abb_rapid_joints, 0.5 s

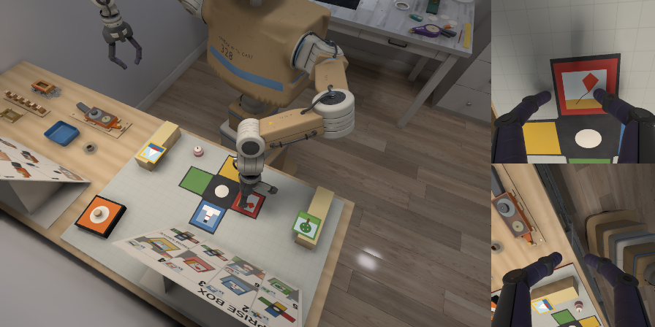R joints 150 32 -131 106 -73 43 -15, 367 -300 219, 0 0 -100, -98 22 0, 29, tips 0 -23 146, 0 22 147. L joints 110 36 -118 89 -75 17 -25, 421 316 31, -6 -1 -100, 97 22 -6, 57, tips 0 36 145, 0 -38 146. Torso joints 458. Base. Camera 738 540 831, -43 -33 -84, -64 77 2
T_ROB_R: MoveAbsJ [149.5,32.3,-131.2,105.9,-73.3,43.2,-15.1], vmax, fine, tool0;
T_ROB_R: g_MoveTo 29.0;
T_ROB_R: Set_thumb [0.0,-23.1,146.2];
T_ROB_R: Set_index [0.0,22.5,147.0];
T_ROB_L: MoveAbsJ [109.5,35.9,-117.7,89.4,-74.5,17.2,-25.4], vmax, fine, tool0;
T_ROB_L: g_MoveTo 56.8;
T_ROB_L: Set_thumb [0.0,35.6,145.3];
T_ROB_L: Set_index [0.0,-37.8,145.6];
Set_torso [458.1];
Set_base [0.0,0.0,0.0];

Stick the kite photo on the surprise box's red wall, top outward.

T_ROB_R: MoveAbsJ [149.5,32.2,-131.2,105.7,-73.4,43.2,-15.3], vmax, fine, tool0;
T_ROB_R: Set_thumb [0.0,-23.0,146.2];
T_ROB_R: Set_index [0.0,22.6,146.4];
T_ROB_L: MoveAbsJ [112.6,35.2,-120.6,89.8,-73.7,20.7,-25.0], vmax, fine, tool0;
T_ROB_L: g_MoveTo 62.6;
T_ROB_L: Set_thumb [0.0,46.5,146.4];
T_ROB_L: Set_index [0.0,-32.0,146.3];
